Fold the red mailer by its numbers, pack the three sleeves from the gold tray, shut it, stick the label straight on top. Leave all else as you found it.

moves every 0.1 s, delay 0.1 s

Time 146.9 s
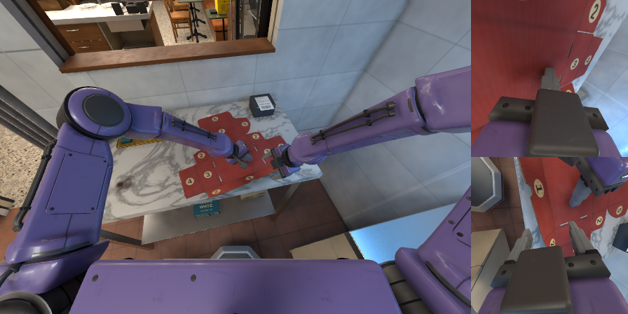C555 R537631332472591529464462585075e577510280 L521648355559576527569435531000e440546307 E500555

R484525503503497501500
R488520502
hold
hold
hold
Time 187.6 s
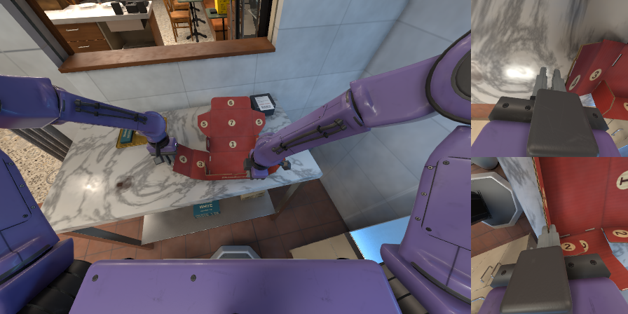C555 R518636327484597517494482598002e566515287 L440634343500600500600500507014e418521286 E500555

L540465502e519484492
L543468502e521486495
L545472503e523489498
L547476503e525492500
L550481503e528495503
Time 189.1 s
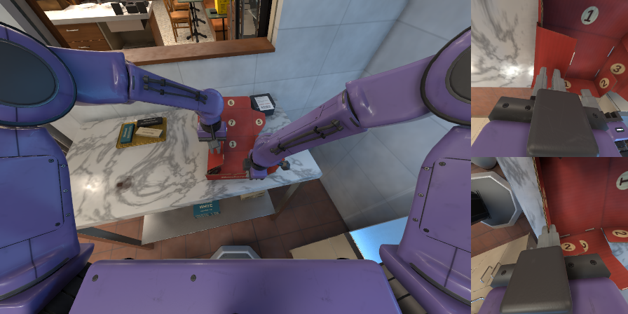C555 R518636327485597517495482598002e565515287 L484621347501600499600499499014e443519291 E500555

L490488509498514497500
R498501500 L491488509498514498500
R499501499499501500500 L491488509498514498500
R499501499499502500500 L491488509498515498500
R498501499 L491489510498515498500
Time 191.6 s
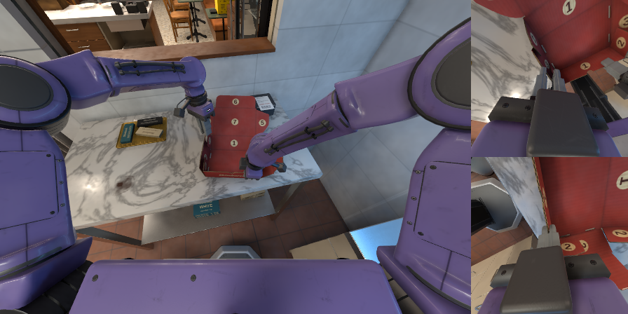C555 R515636327486597518504482598002e561514286 L475611361508599488575486435014e429531299 E500555

R499501500 L497500511499513498500
R499501500499502500500 L497500512499514498500
R499501500499502500500 L497500513499515497500
R498500500499503500500 L497500512499515497500
L497500512499515497500
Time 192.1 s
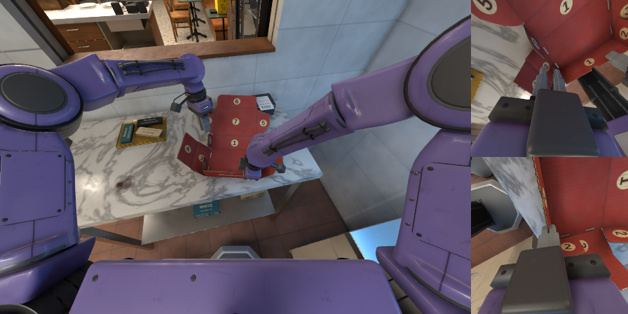C555 R515636327487597519507482598002e559514285 L474611365509599485561483423015e430536301 E500555

R498500500499503500500 L497500512499514498500
R498500500 L497499513499514498500
R498501500500502500500 L498499513499514498500
R498501500500502500500 L498499513499515498500
R499500500500502500500 L499500510499512498500
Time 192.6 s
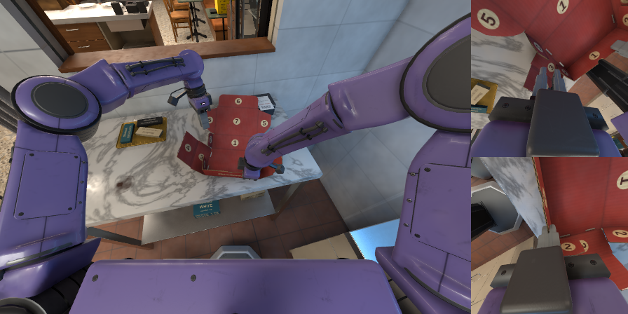C555 R514636327487597519509482598002e558514285 L473610369509598482547481414015e433541304 E500555

R499500500 L498500507
L499500503500504499500
R500500500499501500500 L500500501
hold
hold
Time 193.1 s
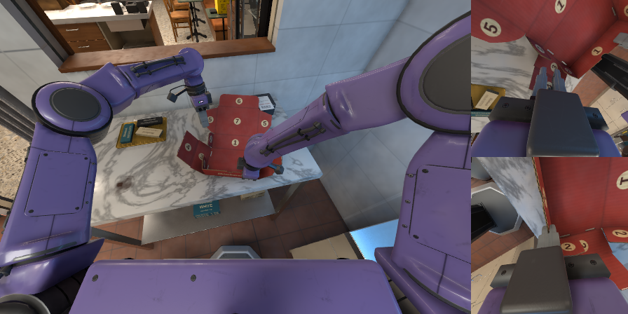C555 R514636327487597519510482598002e558514285 L472611371508598481540480411015e434543305 E500555

hold
L502507504501508498540
L503515508501516496540
L504522511501523494538
L504525512502526493500
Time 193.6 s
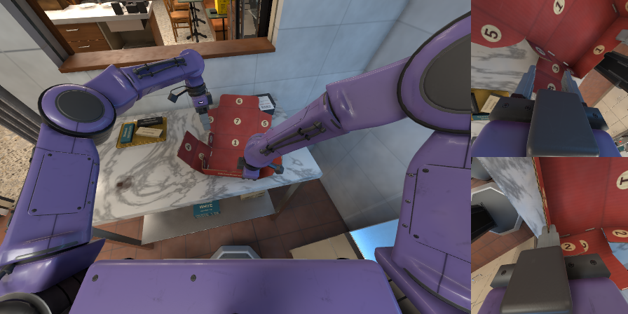C555 R514636327487597519510482598002e558514285 L473613373509598481529479406059e436547307 E500555

R500501501497500500500 L504526512502526493500
R500501502495500500500 L505526511502526493500
R500501503492500500500 L504528510502524494500
R501502504491500501500 L504530508502520495500
R501502504491500501500 L502533503501514497500
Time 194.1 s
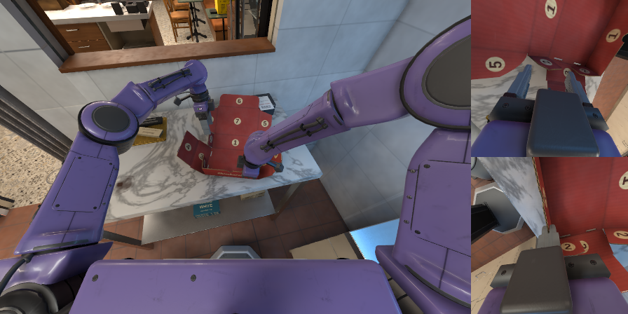C555 R514636328487598513510488599002e562516289 L475623377511597480495480402070e440557310 E500555

R501502504491500500500 L501532496
R501502503 L499522485498503499500
R501502502496501500500 L497509476497501500500e475490498
L496497469498500500500
L495492465501500500500
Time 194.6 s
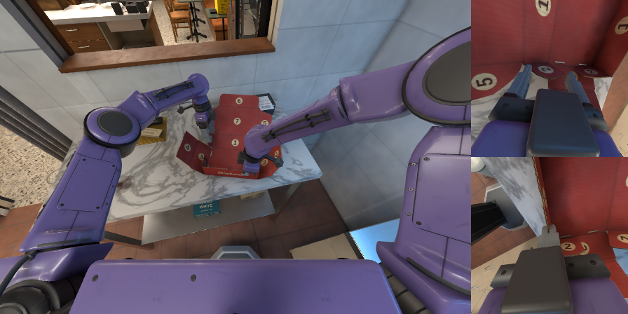C555 R514636329486599506510496599002e568520292 L474631372511597478489479403070e435558309 E500555

L496494462506499499500
L496500460511499499500
L496506460514499499500
L497510462514499498500
L498512468511499498500
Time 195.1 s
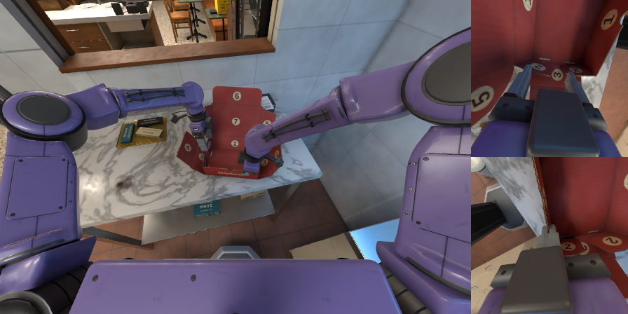C555 R514636329486599506510496599002e568520293 L473630359512599492490493401070e418544302 E500555

L499512476507500498500
hold
hold
hold
hold
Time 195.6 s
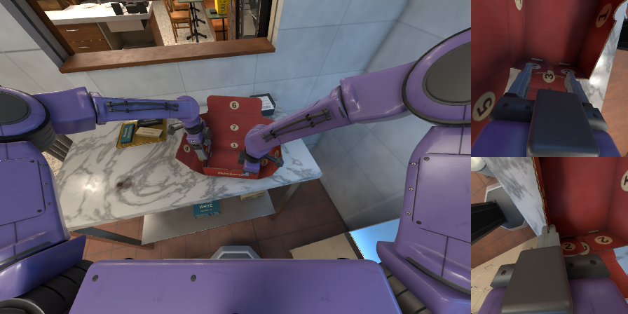C555 R514636329486599505509496599003e568520293 L472631353514599499490501401068e413541298 E500555

hold
R500502501499501500540 L500506497
R500502501499501500540
R500502501499501500540
R499501501500501500536 L499506498
R499500500
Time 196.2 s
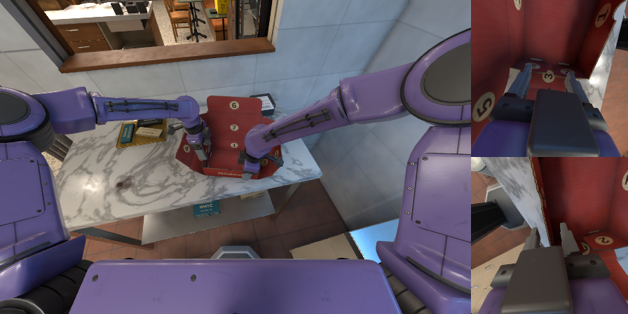C555 R514636329486599505510497599057e568521293 L473631353514599498490500401069e413541298 E500555

hold
L500506498
Re513507506
R500500500e527516511
Re539526516
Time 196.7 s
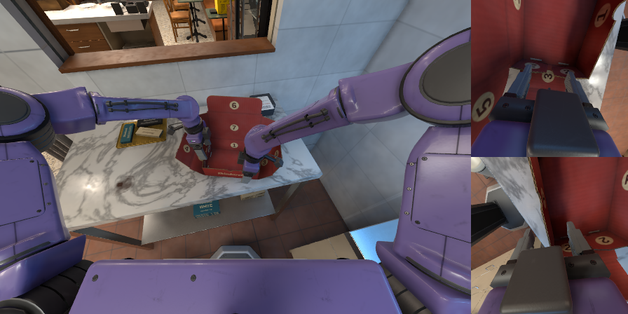C555 R514637329486599505510496599068e570522294 L473631353514599498490499401069e413541298 E500555

Re544533517 L500507499
Re545539517
Re544545516
Re542550514
R502491501e537542508
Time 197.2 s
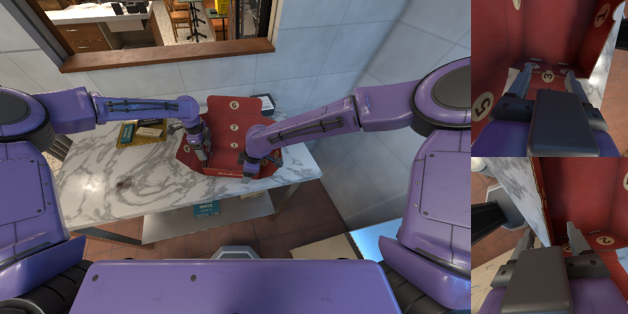C555 R514637328486599505510497599068e586536300 L473631353514599498490499401069e413541298 E500555

R505476501e530520498
R510465500500503499500e524499489
R516464499498509499500
R521470497497515499500
R526477498496519499500
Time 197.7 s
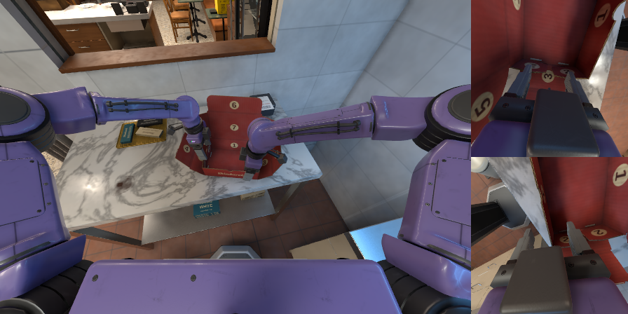C555 R517627328487599505515497599068e596538297 L473631353514599498490500401069e413541298 E500555

R529482497496522498500
R530484498496523498500
R531485498495524498500
R531485498495524498500e518490481
R531485498495524498500e517492481
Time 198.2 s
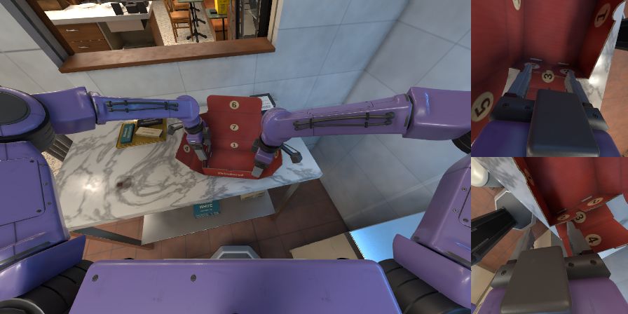C555 R528620328490599504542501591068e603533290 L473631353514599498490500401069e413541298 E500555

R531485498495524498500e517492481
R531487500496524498500e515492481
R531489505497525497500e512493483
R531492510498526497500
R531493514498527497500
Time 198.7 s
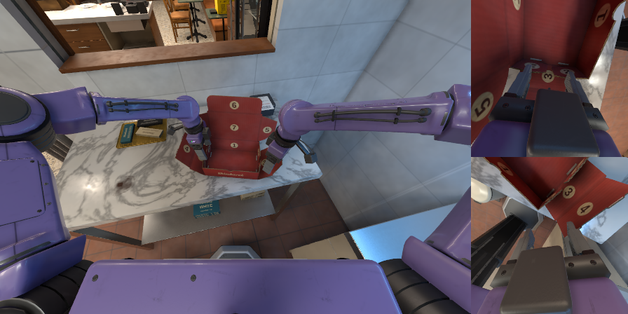C555 R539615328493600501568504573068e609530283 L472631353514599498490500401069e413541298 E500555

R531494515498528498500
R531494515499528498500
R530493516499528498500
R531493516499528497500e504495491
R530495515499527497500
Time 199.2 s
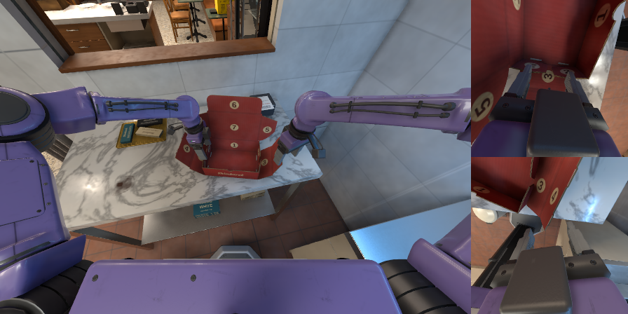C555 R551613333496600501590503544068e611528279 L472631353514599498490500401069e413541298 E500555

R529497515499528497500
R526503515499527498500
R523510516499527498500
R517523517499524498500
R510539517499521499500e490509520
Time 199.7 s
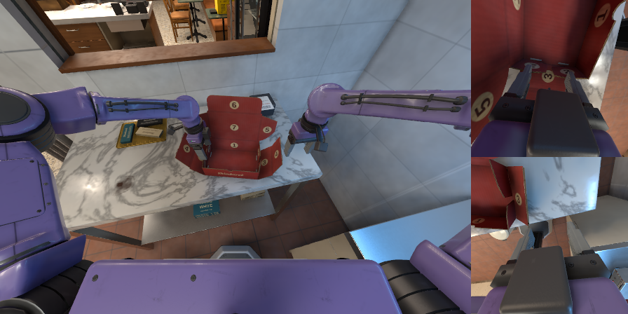C555 R561613339499600501599501510068e610527278 L472631353514599498490500401069e413541298 E500555

R497543516500516499500e486512526
R481535513500512500500
R466517510
R455500508
R450490506
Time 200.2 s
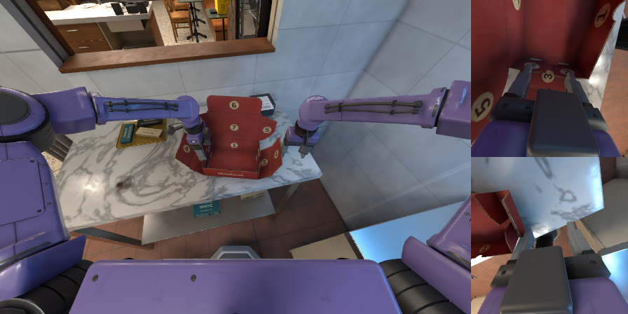C555 R556625344500600500600500491068e602529288 L472631353514599498490500401069e413541298 E500555

R447487506e466493516
R445489506e465495516
R444493506e463499517
R446502505e462502518 L499507499
R451514505e463508520
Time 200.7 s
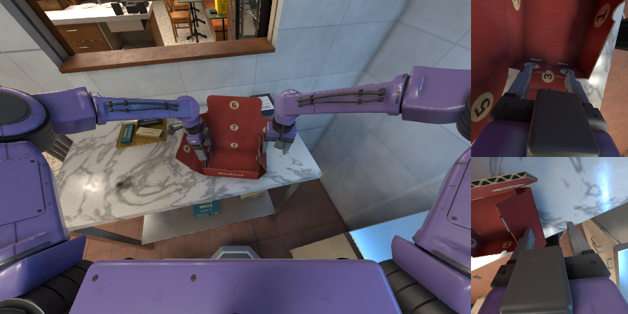C555 R538621346500600500600500491068e589527294 L473631353514599498490499401069e413541298 E500555

R462528503e468514520
R476540502e476519520
R489544502503500500500e484517515
R499540503507500499500e488510509
R505532506514500497500e486498502
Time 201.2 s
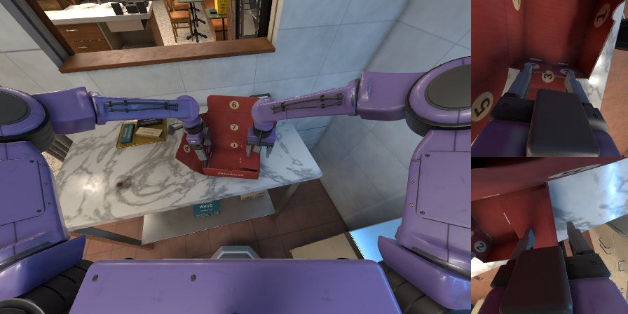C555 R526632347500600501600500491068e579532300 L472631352514599498490499401069e413541298 E500555

R507523508519499495500e478487496
R507517510524499493500e467479491
R507514511526499492500
R506513512527499492500
R506513512527498492500e432484485
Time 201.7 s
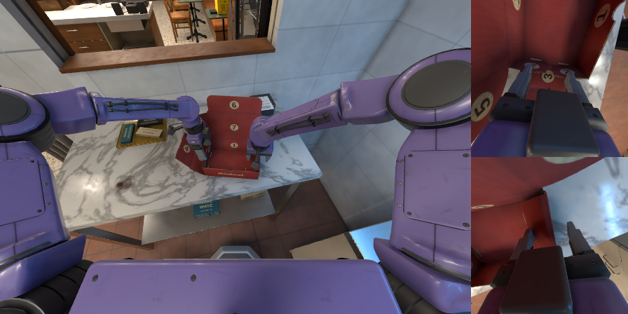C555 R529640350507596527599495491068e567526297 L473631353514599498490500401069e413541298 E500555

R505514511523498493500e439494488
R504515509518498494500e456504496
R502514506511499496500
R501510504506499498500
hold
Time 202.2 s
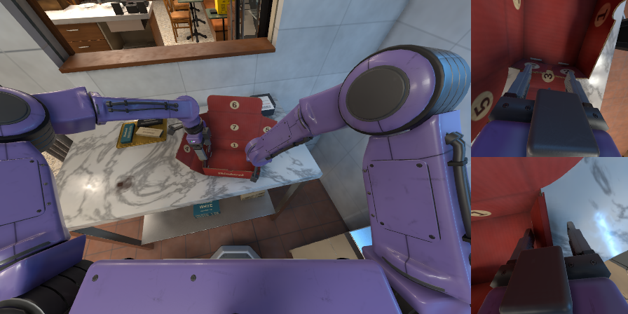C555 R530645353514585550599490491068e551526295 L473631353514599498490500401069e413541298 E500555

hold
hold
hold
hold
R500502501501500500460
R500502501501500500460
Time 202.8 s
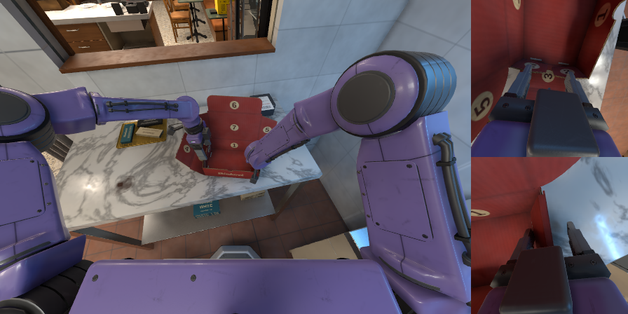C555 R530646353513585551599490491061e550526295 L472631353514599498490500401069e413541298 E500555

R500502501501500500460
R503503502501501499467
hold
hold
R497505502
